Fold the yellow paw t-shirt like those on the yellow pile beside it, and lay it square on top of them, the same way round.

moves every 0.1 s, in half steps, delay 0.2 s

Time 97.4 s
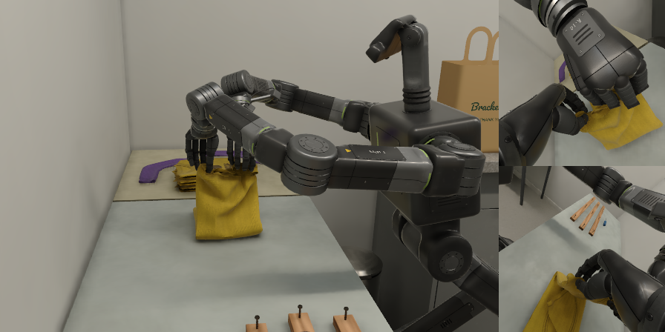C518 R502604563500600499515499401000t516544622i522558626m504556625r487551622l473553609e530573653 L476604558500600501519501402001t515458622i520443625m504442625r487447622l472446609e532576480

R496516524 L498516526
R498514520 L498514520
R499512516 L499512516
R500506508
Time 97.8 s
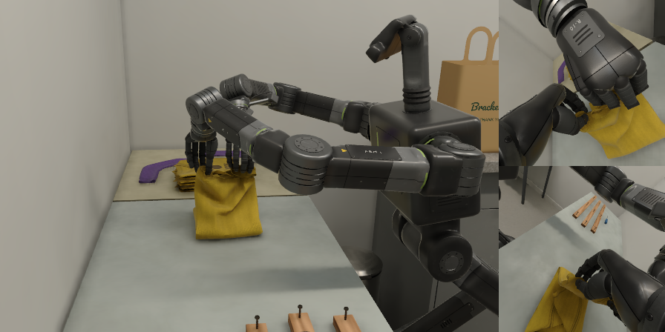C518 R501608569501600499515499401000t516544622i522558626m504556625r487551622l473553609e532576657 L475608564500600501519501402001t515458622i520443625m504442625r487447622l472446609e531578485

L501500501
hold
hold
hold
hold
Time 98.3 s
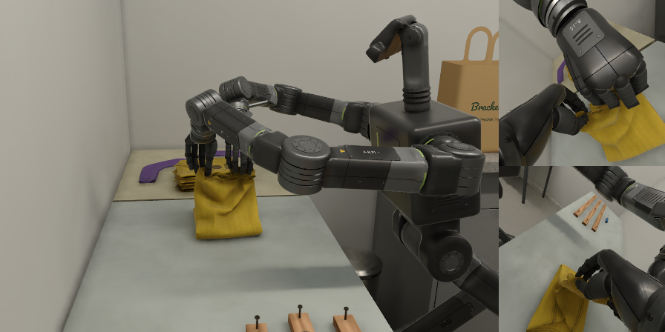C518 R500609571500600499515499401000t516544622i522558626m504556625r487551622l473553609e533577659 L475609565500600501519501402001t515458622i520443625m504442625r487447622l472446609e530579487

hold
R503502506 L503502506
R502508516 L503508514e497498514
R500514523 L500514523
R501518525 L499516527
R499522527 L499522527
